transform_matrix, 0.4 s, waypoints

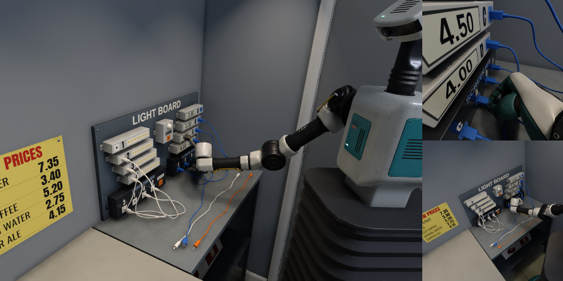R 505 -594 45, 49 -30 -82, -51 -86 1, 0, tips 14 40 123, 16 55 126, 6 45 65, -10 42 58, -22 41 53. Base. Camera 515 673 701, -8 -92 -38, -100 6 6
matrix: 0.707 -0.513 0.487 0.505 -0.418 -0.859 -0.297 -0.594 0.571 0.006 -0.821 0.045; gripper: 0.000; thumb: 0.014 0.040 0.123; index: 0.016 0.055 0.126; middle: 0.006 0.045 0.065; ring: -0.010 0.042 0.058; little: -0.022 0.041 0.053
base: 0.000 0.000 0.000

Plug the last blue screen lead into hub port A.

matrix: 0.702 -0.497 0.510 0.516 -0.405 -0.868 -0.289 -0.593 0.586 -0.003 -0.810 0.047; thumb: 0.016 0.050 0.120; index: 0.019 0.040 0.120; middle: 0.006 0.044 0.067; ring: -0.010 0.041 0.061; little: -0.022 0.041 0.054
base: 0.000 0.000 0.001
